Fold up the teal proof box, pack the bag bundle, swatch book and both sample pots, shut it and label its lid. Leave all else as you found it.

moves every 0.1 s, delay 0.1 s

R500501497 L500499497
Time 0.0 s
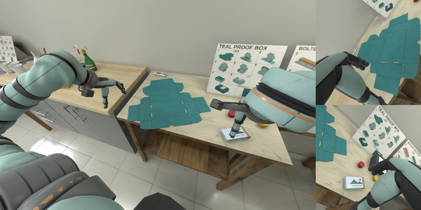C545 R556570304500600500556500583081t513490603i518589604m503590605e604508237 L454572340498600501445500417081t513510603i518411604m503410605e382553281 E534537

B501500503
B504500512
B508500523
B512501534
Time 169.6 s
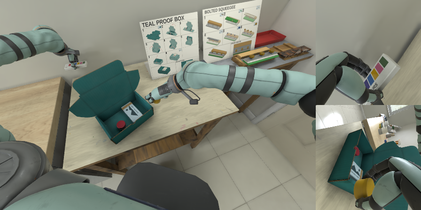C556 R492595326475590536407487465031t507511604i519555606m504555605e590549291 L387592389480598495523500403035t513486605i517438606m504439606e388532297 E515548

R450498483501493501500
R449498483501493500500
R449498484500493500500
R450498484500493501500 Lt500488498i501504499m500508498
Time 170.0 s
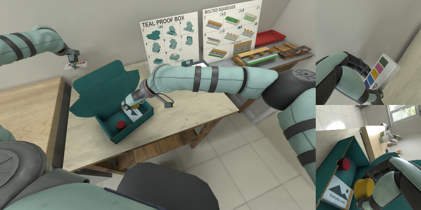C556 R469595319471590532411488455031t507511604i519555606m504555606e570549296 L387592389480598495523500403035t513486605i517438606m504439606e388532297 E515548

R452501486501493501500
R461517493501495501500
R474533500e467527494
R488536502501499501500e480526493
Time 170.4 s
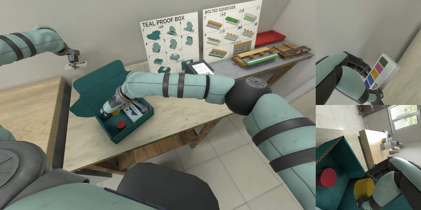C556 R452600316468590530415487449031t507511604i519555606m504555606e556553296 L388592389480598495523500403035t513486605i518438605m504438606e388532297 E515548

R498533500e490520494
R502530499e494514496
R502526499e494510497
R501519499t504516498i498490497m500494498e494508497
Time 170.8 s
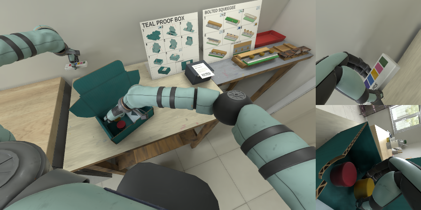C556 R450616317468590530415487448031t507511604i519555606m504555606e550562293 L388592389480598495523500403035t513486605i518438605m504438606e388532297 E515548

R500513499t503513499i499492498m500495498e495506497
R501506498t501504500i500497500m500498500
R502504499t501500500i501501500m500501500
Rt501499500i501502500m500502500
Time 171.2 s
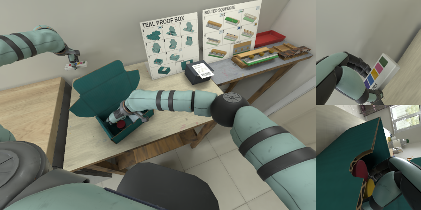C556 R450620317467589531415487449032t506510604i518554606m504556606e548563293 L387592390480598495523500403035t513486605i518438605m504438606e388532297 E515548

Rt501499500i501503500m500502500
R501504499500500499500t501498500i501504500m500503500
Rt503495500i501509500m500507499 L501498499
Rt506491500i501519500m500513499
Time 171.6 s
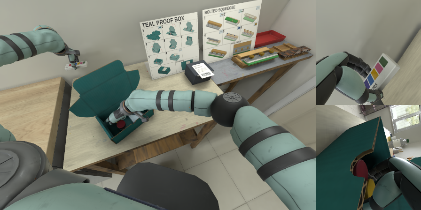C556 R450620317468589531415487449036t504509603i518556604m504560606e548563293 L387592390480598495523500403035t513486605i518438605m504438606e388532297 E515548

Rt509490501i501521500m500511500 Lt501487498
Rt511490501i500519499
Rt513490501i499505500
Rt515490501i499496501
